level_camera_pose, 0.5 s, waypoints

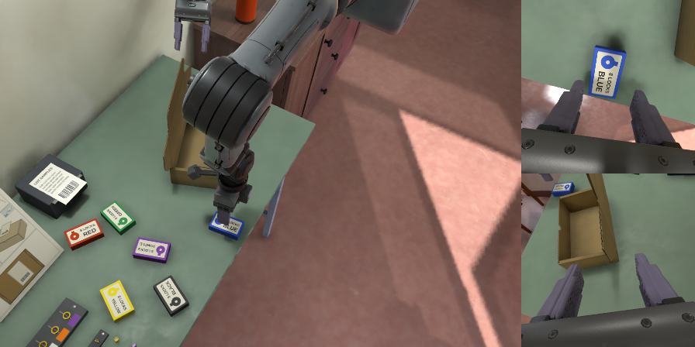R -106 839 1001, -3 67 -74, -99 7 10, 64. L 25 957 553, 0 100 0, 35 0 94, 58. Base. Camera 1830, 9 82 57, 99 -11 0
R473710500497567426401507510064 L506739388500600500535500594058 B500500500

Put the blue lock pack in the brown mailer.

L505756387500600500536500593054
